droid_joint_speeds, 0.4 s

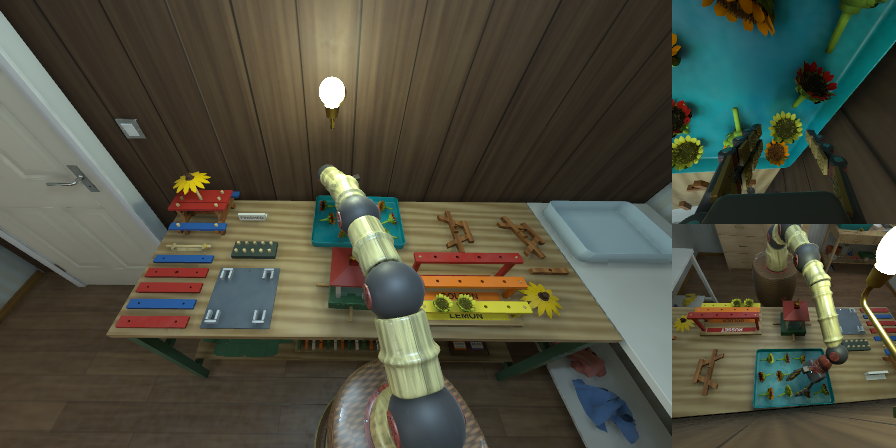R joints 7 60 25 32 -40 60 -72, 859 -259 74, 7 -57 -82, 99 -5 13, 70. Torso joints 236. Base. Camera 55 163 926, 62 -24 -74, -35 -94 0

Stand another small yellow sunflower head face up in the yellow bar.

[0.05, 0.25, -0.12, -0.15, -0.02, 0.01, -0.01, 0.49, 0.000, 0.000, 0.000, 0.000]
